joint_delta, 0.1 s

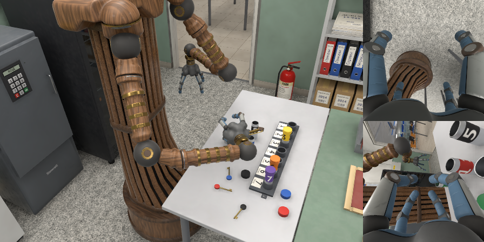R joints 56 42 -96 91 119 -86 121, 459 -3 964, -56 80 -22, -36 -47 -81, 48, tips 0 -34 179, 33 0 179, 0 33 179, -33 0 179. L joints 15 36 129 118 -27 -94 96, -49 550 751, 0 0 -100, 38 93 0, 195, tips 0 110 179, 110 0 179, 0 -110 179, -110 0 179. Torso joints 444. Base. Camera 880 -1167 1937, -41 68 -61, 88 47 -6

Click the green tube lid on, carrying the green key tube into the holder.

R503543500563413526463502t500499500i502500500m500502500r499500500 B500500500
